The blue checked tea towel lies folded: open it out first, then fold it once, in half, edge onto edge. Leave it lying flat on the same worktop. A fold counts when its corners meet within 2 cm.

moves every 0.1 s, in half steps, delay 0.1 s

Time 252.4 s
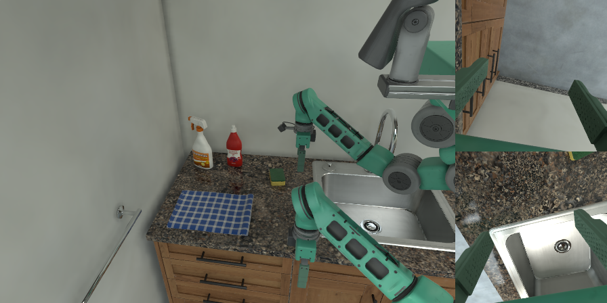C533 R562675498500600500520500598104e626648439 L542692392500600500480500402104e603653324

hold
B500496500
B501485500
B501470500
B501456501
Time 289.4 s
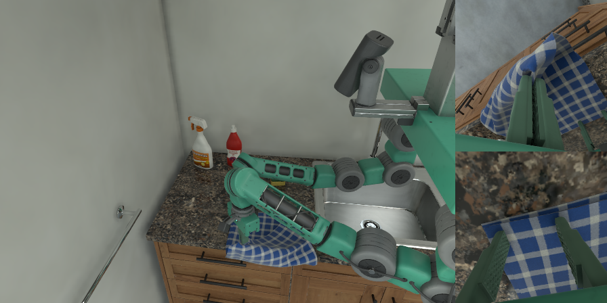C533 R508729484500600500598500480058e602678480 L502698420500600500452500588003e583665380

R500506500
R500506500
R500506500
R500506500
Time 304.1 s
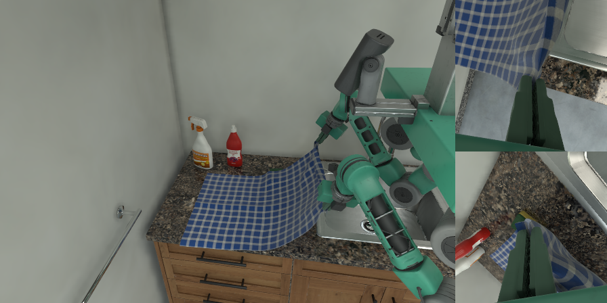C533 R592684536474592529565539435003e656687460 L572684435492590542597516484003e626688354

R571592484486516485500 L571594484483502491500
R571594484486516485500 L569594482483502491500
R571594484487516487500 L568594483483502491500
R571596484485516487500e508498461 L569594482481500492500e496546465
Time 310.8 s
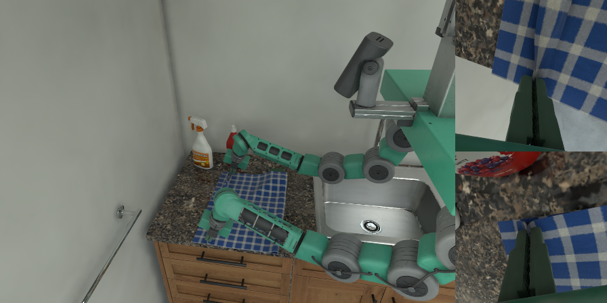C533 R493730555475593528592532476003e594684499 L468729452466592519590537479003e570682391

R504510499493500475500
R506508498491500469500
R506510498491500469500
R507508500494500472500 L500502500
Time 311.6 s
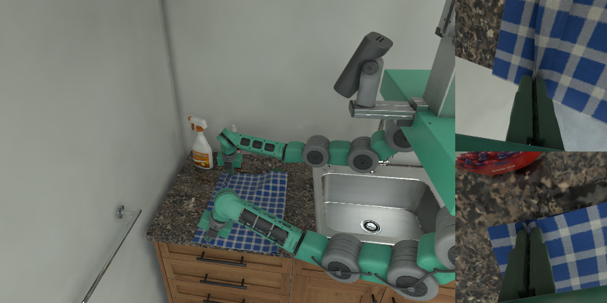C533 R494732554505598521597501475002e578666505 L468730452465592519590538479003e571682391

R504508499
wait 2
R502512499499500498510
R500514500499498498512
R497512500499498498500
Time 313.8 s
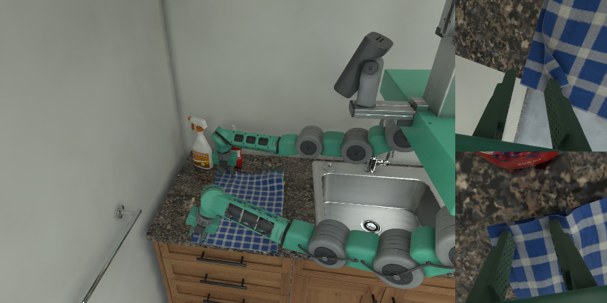C533 R489731556505598520597500476043e572658507 L456727455465592519590538479036e559670396

L475500504
R505512496 L476500505
R505510496 L478496504500502500510
R505502496 L482484503
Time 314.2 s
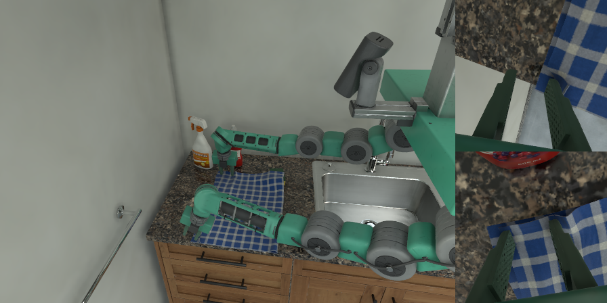C533 R489731555505598520597500476043e572658507 L451727456465592519590538479036e555664398

R508492497 L488468501500500500500
R510478493 L502458499
R511464491 L518456497
R510460487 L528464494
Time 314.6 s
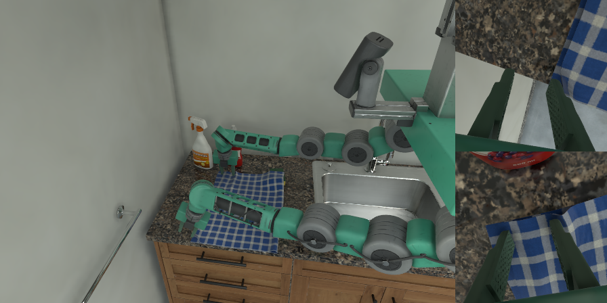C533 R490728554506598520597499476045e574659506 L449721457465592519590538479046e554661398

R509468488 L530474492
R504482492 L518488494
L506494498
R500498500
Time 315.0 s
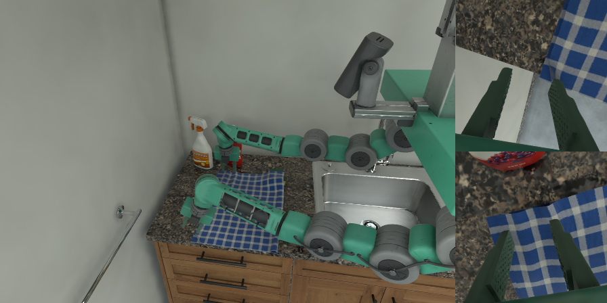C533 R492722553506598520597499476045e576660505 L454716455465592519590538479046e558665397

hold
hold
hold
R504498499506498501536 L509506498
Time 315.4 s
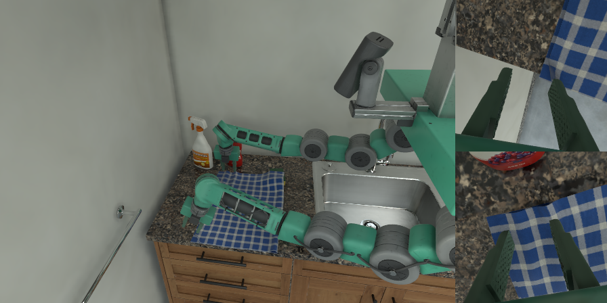C533 R492722553506598520597499476045e576660505 L454716455465592519590538479046e558665397

R510494500508496501500 L519512498
R514504499507496500500 L528526496
R514514502 L524538499
R510520503 L514542502
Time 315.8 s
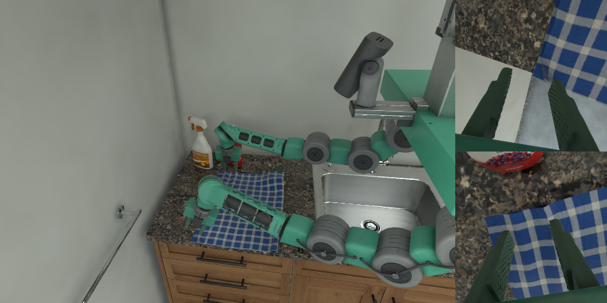C533 R493722552505597523597500478046e578663503 L457719455465592519590538479046e560669396

R507522502 L504538502
R503522500 L490528500
R500522500 L480516500
R500520500 L472504499
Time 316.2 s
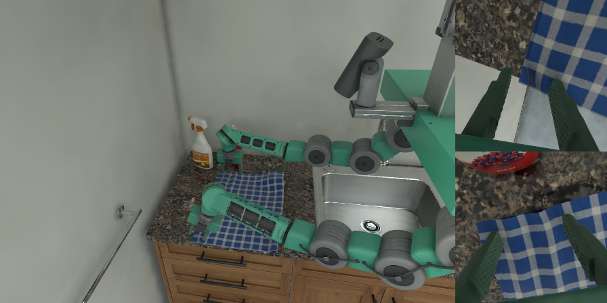C533 R495726553505597524597500478080e579666503 L458726455465592519590538479046e561672396

R498518501 L470502498
R500512500 L471504495
R500506500500500500506 L472502496
R500506500 L476502498
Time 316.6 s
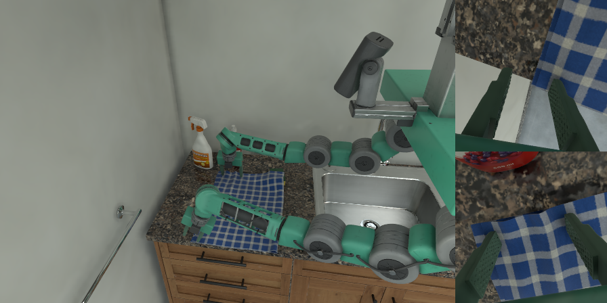C533 R495729553505597524597500478081e579667503 L452727455465592519590538479046e556665397

R497506500500500500512 L480502497
R496504501 L489502499
R494504499
hold
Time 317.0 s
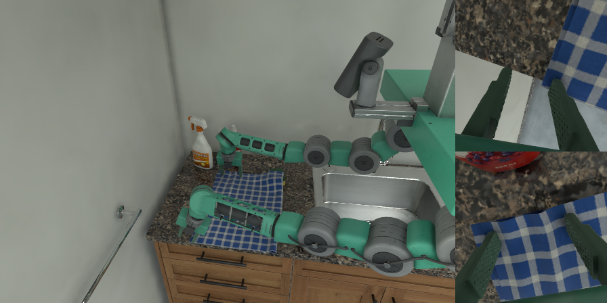C533 R494729553505597524597500478081e578666503 L448728454466592519590538479046e553661398

L500500500
R502504499 L500496500
R504504499 L500490500
R506496498 L501478502
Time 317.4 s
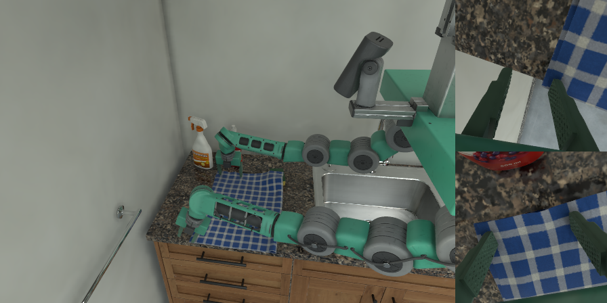C533 R493728553505597524597501478092e578665503 L448727454465592519590538479046e553661398

R508488497 L502466503
R508472494 L508458507
R505460491 L512456509
R503460488 L510470507
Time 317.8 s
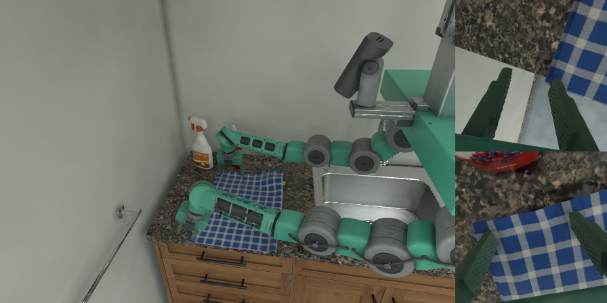C533 R495725552505597524597501478093e580665502 L449720455465592519590538479046e554661398

R503468488
R503482490
hold
hold
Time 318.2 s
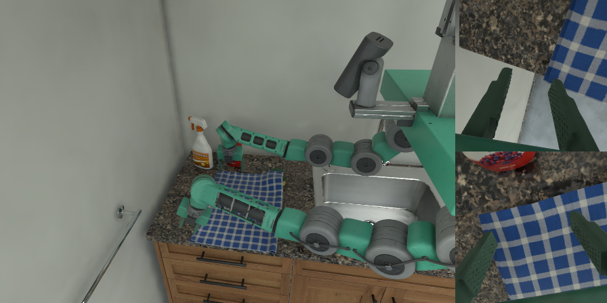C533 R495719550505597524597501478093e580664501 L450718456465592519590538479046e555661398

hold
R491504489497498510460 L518502514505498506500
R482506476495496519460 L538504529511498514500
R479512466492494529460 L559510541516498521500
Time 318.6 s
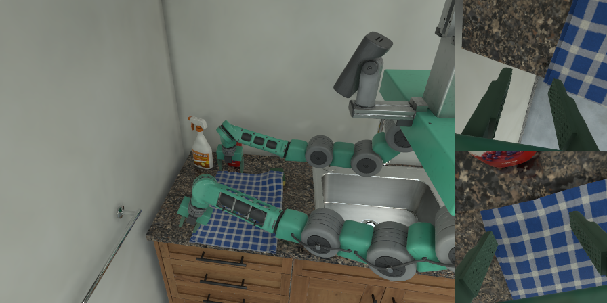C533 R493719549501597523598504478093e581665501 L451717458463590521589541480046e556663398

R474512459491494534500 L567508547518496524500
R470508458491494537500 L568504549519496525500
R470508458492494536460 L566506550519496525500
R477520460495496526462 L551518544515498519500
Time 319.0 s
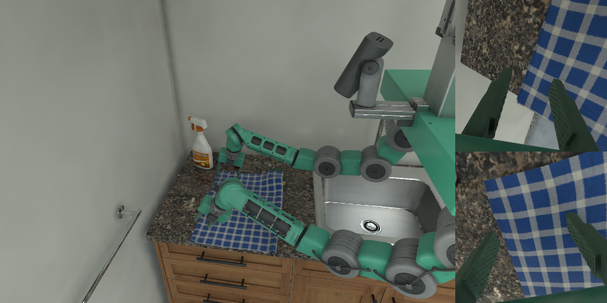C533 R488721540475595516594528482076e591678497 L466719468446578531580559489046e576685393

R485532464497496515500 L532530538509498511500
R489532476498498507500 L512530526
R491524489 L502526516501500502500
R489516499 L492516509
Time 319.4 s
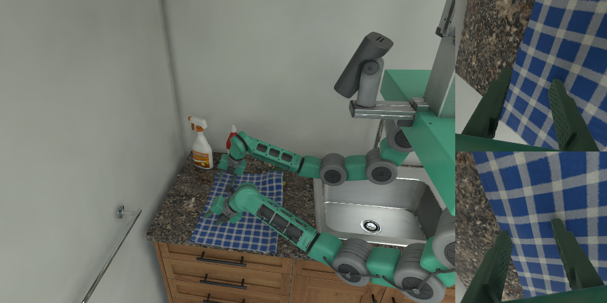C533 R485727535468594514592534483046e594683495 L471724473442574533577563493046e580689393

R478508504 L480508507
R459504512 L462506509
R445504514 L449506512
R437502516 L440506513
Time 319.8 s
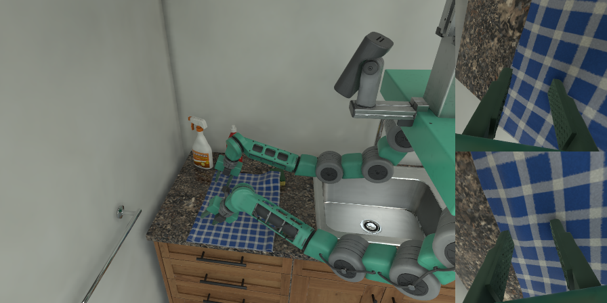C533 R478728536468594514592534482046e587679497 L464725476442574534577563492045e575685396

R437504516 L441506512
R441504515 L449506512
R451504512 L457506510
R472504506 L475506504
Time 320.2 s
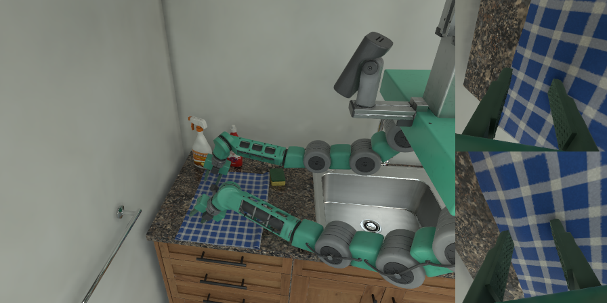C533 R468728539468594514592534482046e579670499 L454725478442574534577563492045e568678400

hold
R502504499 L500506497
hold
hold
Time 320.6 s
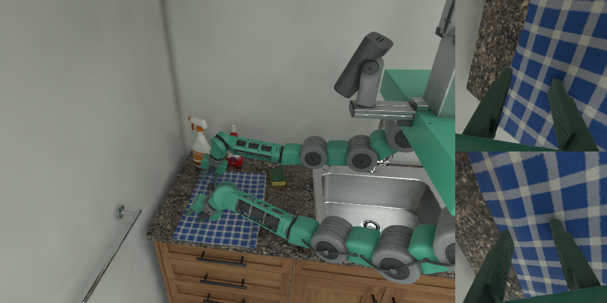C533 R465728540468594514592534483046e575666500 L452725479442574534577563493045e565675402

R503500498 L503504498
R503494498501500502534 L503498498500500500535
R508476497 L508484497
R515456496501500502540 L514466495500500500540
R522432496501500502540 L521446489500500500540
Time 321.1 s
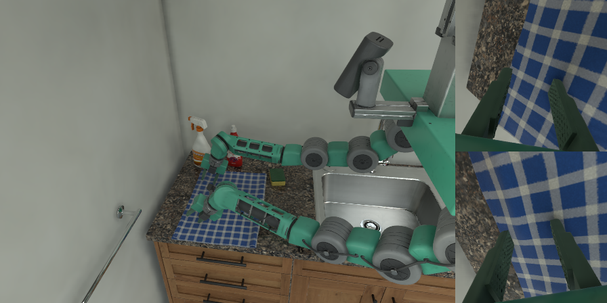C533 R466725539467593515592535483046e577668500 L453723478442574534577563493047e566676401

R532424496500500500540 L530438480500500500540
R545426496500500500540 L540438460499500498540
R555438496499500498540 L543444442499500498537
R562448498499500498537 L547450426
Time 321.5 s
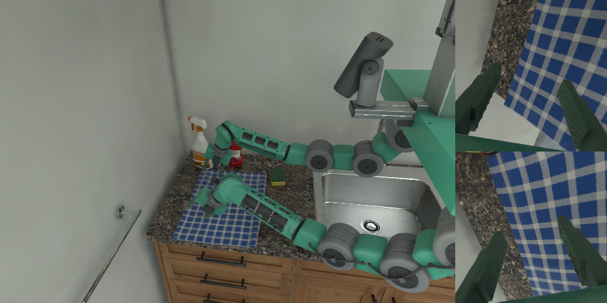C533 R473711539466593515592536483072e583670498 L460711473442575534577563492081e572681396

R564452498e522512499 L548454421500500500500e545530453
R564454499 L546454419
R563452500 L546452419
R564456499 L546456419
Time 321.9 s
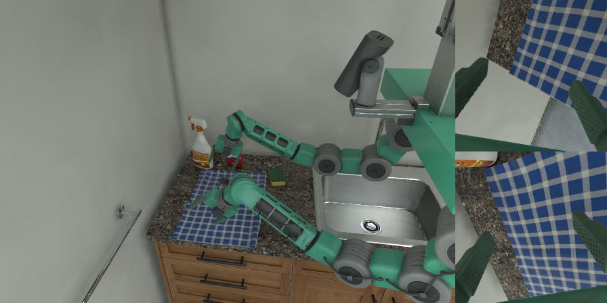C533 R486700538467593515592536483104e591674497 L469701457442574534577563493104e581687386

R563454500 L546454419
R563452500 L546452419
R560456499 L544456423
R548464501 L535466438
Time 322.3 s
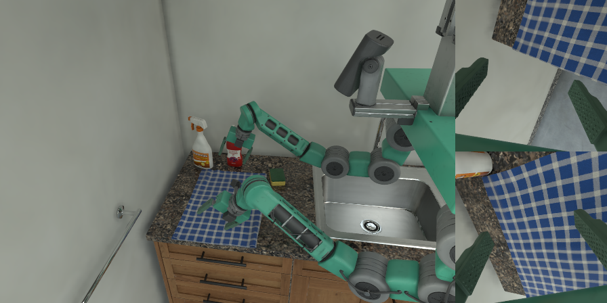C533 R498691538467593515592536483104e598675496 L479692441442574534577563493104e589690378

R534476502 L524476456
R518488501 L510488477
hold
L500500500
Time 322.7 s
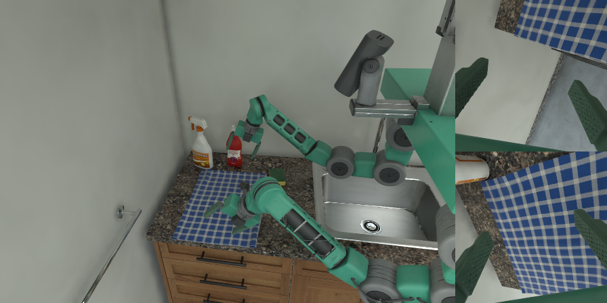C533 R504687538467593515592535483104e601675496 L483687434442574534577563492104e591691376

hold
hold
L500500500
hold
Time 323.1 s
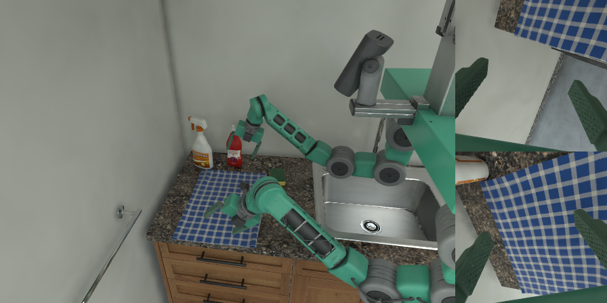C533 R505687538467593515592535483104e600675496 L483687434442575534577563492104e591691376

hold
hold
hold
hold
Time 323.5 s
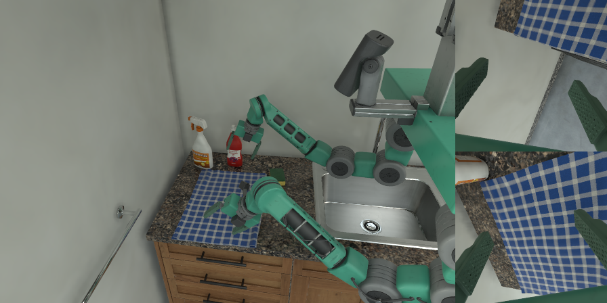C533 R505687538467593515592535483104e600675496 L483687434442575534577563492104e591691376

done
